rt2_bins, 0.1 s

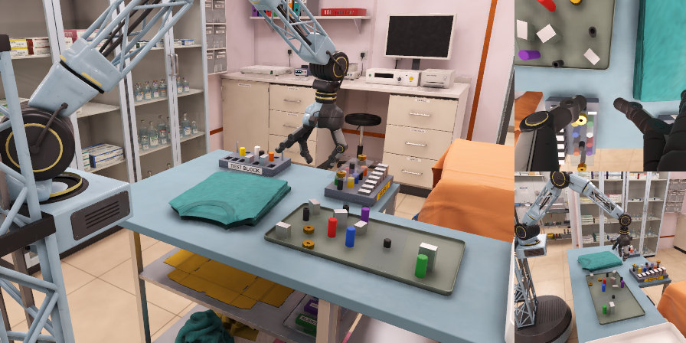R 725 -328 152, 2 5 -100, 2 100 5, 44, tips 0 -35 176, 30 125 157, 0 33 178, -30 125 157. Base. Camera -392 -756 537, 81 47 -34, 50 -86 0

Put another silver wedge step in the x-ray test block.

0 116 108 127 128 128 126 180 128 128 128 128 128 128 128 128 128 128 128 128 128 128 128
